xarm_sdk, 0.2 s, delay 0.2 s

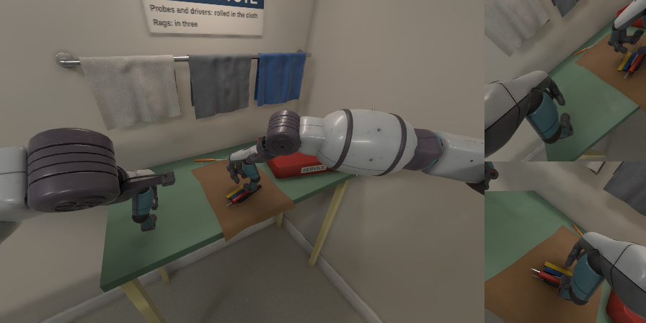R 711 -162 40, -2 5 -100, 92 39 0, 11, tips 24 36 134, 26 81 136, 8 54 93. L 618 97 86, 1 0 -100, -100 -2 -1, 10, tips 24 -36 134, 26 -80 136, 9 -54 92. Base. Head -17 33. Camera 266 -26 438, 80 -25 -54, -29 -96 0
right.set_servo_cartesian([710.9, -162.2, 40.0, -179.9, -3.0, 113.0])
right.set_gripper_position(80)
right.move_thumb(24.3, 35.8, 133.7)
right.move_index(26.3, 80.6, 135.8)
right.move_middle(8.4, 54.2, 92.7)
left.set_servo_cartesian([617.6, 97.1, 86.0, -179.3, -0.1, -88.7])
left.set_gripper_position(73)
left.move_thumb(24.4, -36.3, 133.9)
left.move_index(26.0, -79.7, 135.6)
left.move_middle(8.9, -54.1, 92.4)
base.move(0.0, 0.0, 0.0)
head.move(-17.0, 33.0)

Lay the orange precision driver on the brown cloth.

right.set_servo_cartesian([740.4, -151.5, 57.7, -180.0, -2.3, 108.3])
right.move_thumb(24.4, 35.8, 133.7)
right.move_middle(8.4, 54.2, 92.8)
left.set_servo_cartesian([617.3, 97.2, 85.9, -179.3, -0.1, -88.7])
left.move_thumb(24.5, -35.5, 134.0)
left.move_index(26.3, -78.9, 135.5)
left.move_middle(8.9, -54.2, 92.1)
base.move(-0.1, -0.2, 0.0)
